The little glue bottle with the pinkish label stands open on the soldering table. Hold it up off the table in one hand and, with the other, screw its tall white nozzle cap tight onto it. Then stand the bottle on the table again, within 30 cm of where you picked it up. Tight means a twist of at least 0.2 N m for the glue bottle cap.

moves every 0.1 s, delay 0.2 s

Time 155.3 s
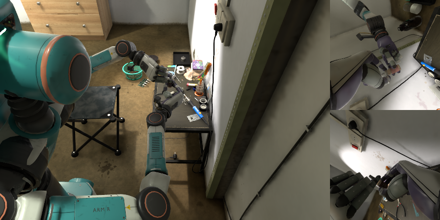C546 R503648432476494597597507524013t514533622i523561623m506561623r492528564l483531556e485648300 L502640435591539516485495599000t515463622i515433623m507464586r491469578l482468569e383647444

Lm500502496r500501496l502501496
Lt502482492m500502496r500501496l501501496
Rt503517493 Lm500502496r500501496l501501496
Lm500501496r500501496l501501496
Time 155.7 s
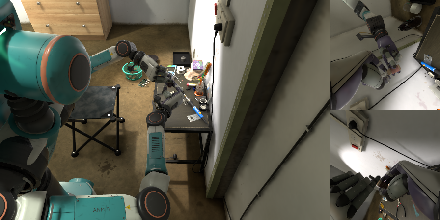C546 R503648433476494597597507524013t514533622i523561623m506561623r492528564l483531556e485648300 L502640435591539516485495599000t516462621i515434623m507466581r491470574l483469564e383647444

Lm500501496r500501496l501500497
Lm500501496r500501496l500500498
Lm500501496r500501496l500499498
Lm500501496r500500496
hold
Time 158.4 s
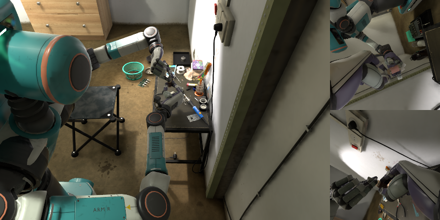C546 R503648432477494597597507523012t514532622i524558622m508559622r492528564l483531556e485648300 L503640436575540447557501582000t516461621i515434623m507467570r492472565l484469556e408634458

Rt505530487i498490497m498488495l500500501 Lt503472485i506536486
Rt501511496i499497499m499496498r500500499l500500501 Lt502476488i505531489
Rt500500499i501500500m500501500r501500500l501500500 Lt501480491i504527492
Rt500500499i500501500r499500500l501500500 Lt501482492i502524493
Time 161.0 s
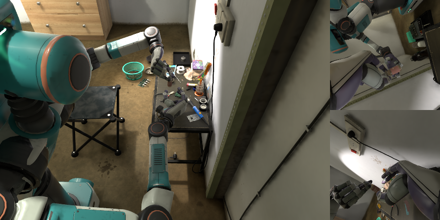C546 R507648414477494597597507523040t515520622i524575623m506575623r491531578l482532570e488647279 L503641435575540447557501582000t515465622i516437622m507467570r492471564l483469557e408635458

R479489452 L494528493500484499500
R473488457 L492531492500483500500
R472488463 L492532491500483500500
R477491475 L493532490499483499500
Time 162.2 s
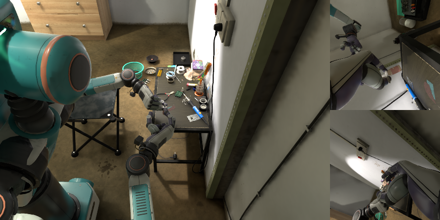C546 R492641382476494597597507524040t515520622i524575623m506575623r491531578l482532570e484643250 L496681428593538500499501600000t515465622i516437622m507467570r492471564l483469557e377660428

hold
hold
L500502500501500500500t502483493
L500505500503500500500
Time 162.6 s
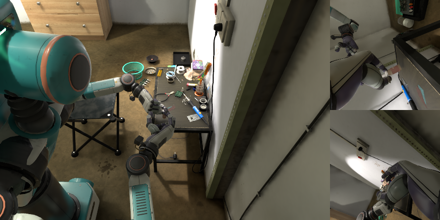C546 R492641382476494597597507524040t515520622i524575623m506575623r491531578l482532570e484643250 L496684428593538501499501600000t516465622i516437622m507467570r492471564l483469557e378661427

L500506500
L499505500502500500500
L499504500
L500503500
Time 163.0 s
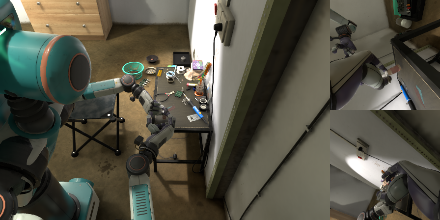C546 R492641382476494597597507524040t515520622i524575623m506575623r491531578l482532570e484643250 L496686428593538502499498600000t516464622i516436622m507467570r492471564l483469557e378661427

hold
hold
hold
Lt501492497i501505499r500500499
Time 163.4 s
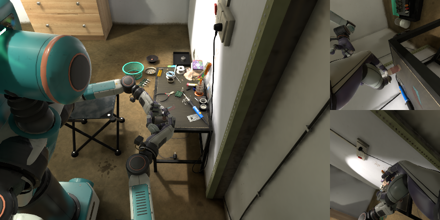C546 R492641382476494597597507524040t515520622i524575623m506575623r491531578l482532570e484643250 L496687428593538502499497600000t516464622i516436622m507467570r492471564l483469557e378661427

Lt500501500i500501500r500500501l501500500
Li500499500r499500500l500500499
Lr500500499l499500500
Lt500500499i500499500r500500499l500500501
Li500499500l500500501
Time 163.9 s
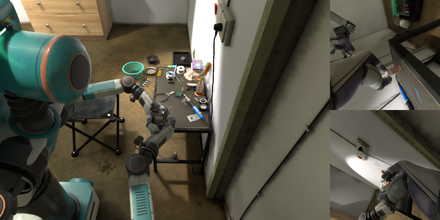C546 R492641382476494597597507524040t515520622i524575623m506575623r491531578l482532570e484643250 L496687428593538502499497600000t516466623i515435623m507467570r492471565l483469556e378661427

Lt500505500i499495501m500500501r500500501
Lt499511500i499491500m500498505r500500505l500501505
Lt499512500i500490500m500499510r499499509l500499509
Lt499512500i500490500m499498512l500499506
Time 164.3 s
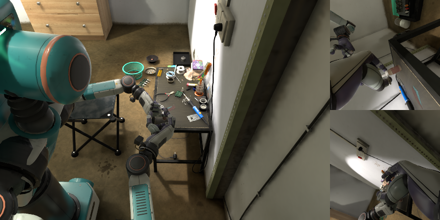C546 R492641382476494597597507524040t515520622i524575623m506575623r491531578l482532570e484643250 L496687428593538502499497600008t516471622i515430623m507467572r492471567l483470558e378661427

Lt499509500i500492500r499498506l500498508
Lt500506500i500496500m500498504r500499503
Li500499500m500499503r500499503l500500504
Ll500499502
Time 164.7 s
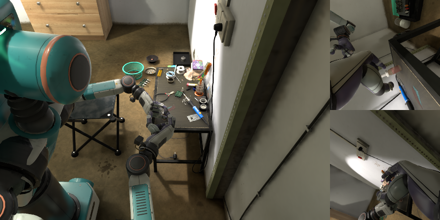C546 R492641382476494597597507524040t515520622i524575623m506575623r491531578l482532570e484643250 L496687428593538502499497600026t515483622i515420623m506465583r491470575l482468567e378661427

Lm500499502l500499502
Lm500499502l500499502
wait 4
L496498499
L490496499
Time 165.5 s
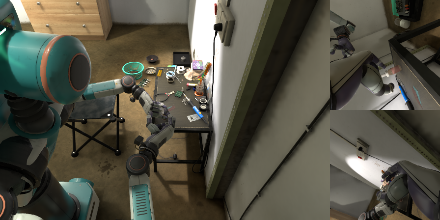C546 R492641382476494597597507524040t515520622i524575623m506575623r491531578l482532570e484643250 L496687428593538502499497600029t515485622i515419623m506463587r491469578l482468570e378661427

L483491500
L475485501
L470480501
L471477502
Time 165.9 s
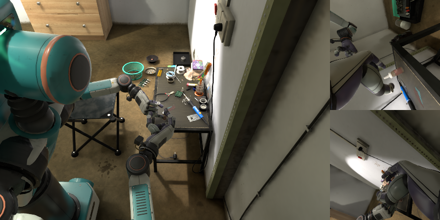C546 R492641382476494597597507524040t515520622i524575623m506575623r491531578l482532570e484643250 L489683428592538502499497600029t515485622i515419623m506463587r491469578l482468570e371658425

L476473503
L480470505
L483469507
L487470507
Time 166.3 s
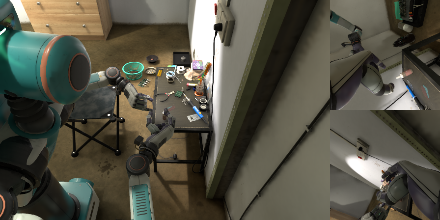C546 R492641382476494597597507524040t515520622i524575623m506575623r491531578l482532570e484643250 L478672429592538502499497600029t515485622i515419623m506463587r491469578l482468570e362651422

L491475506
L495483505
L497490503
hold
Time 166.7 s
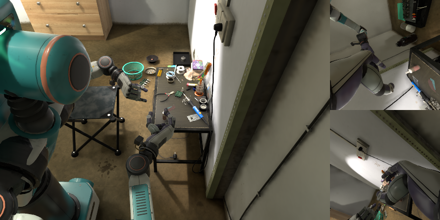C546 R492641382476494597597507524040t515520622i524575623m506575623r491531578l482532570e484643250 L473661432592538502499497600029t515485622i515419623m506463587r491469578l482468570e359647423

hold
hold
hold
hold
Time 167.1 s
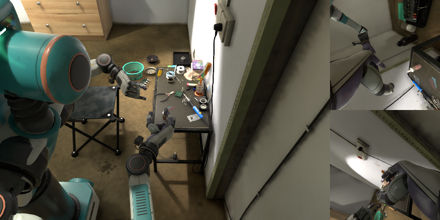C546 R492641382476494597597507524040t515520622i524575623m506575623r491531578l482532570e484643250 L473660432592538502499497600029t515485622i515419623m506463587r491469578l482468570e358646423

hold
hold
hold
hold
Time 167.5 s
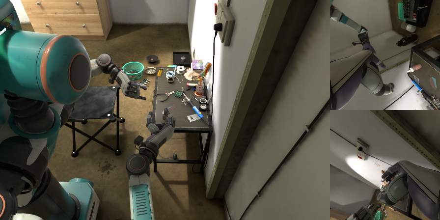C546 R492641382476494597597507524040t515520622i524575623m506575623r491531578l482532570e484643250 L473660432593538502499497600029t515485622i515419623m506463587r491469578l482468570e358646423

hold
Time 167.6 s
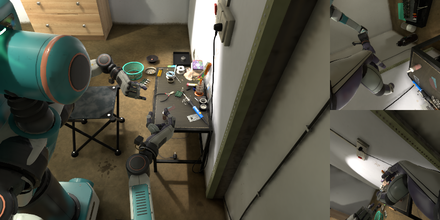C546 R492641382476494597597507524040t515520622i524575623m506575623r491531578l482532570e484643250 L473660432593538502499497600029t515485622i515419623m506463587r491469578l482468570e358646423

hold
hold
hold
hold
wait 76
done
